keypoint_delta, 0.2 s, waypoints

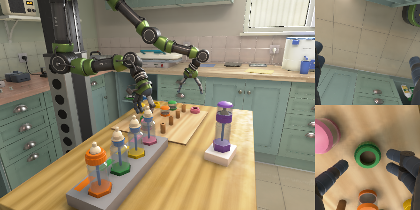R -68 349 894, 0 100 0, -67 0 74, 58, tips 0 -38 145, 12 36 146, -12 36 146. L 203 367 1300, 0 100 0, -96 0 26, 126, tips 0 75 145, 12 -74 147, -12 -74 147. Base. Camera 1262, -1 33 94, 100 2 0

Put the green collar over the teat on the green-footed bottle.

R501519500503499496497499503t500500500i500500500m500500500 L500500500500500500500500500 B499500500
